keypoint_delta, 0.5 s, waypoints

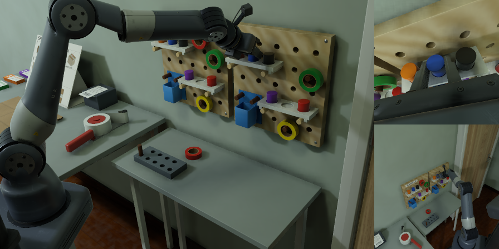R 167 373 1084, 55 58 60, 73 0 -68, 31. Camera 793, -4 48 87, 100 8 0

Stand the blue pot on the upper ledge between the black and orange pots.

R500486499522500480477500523
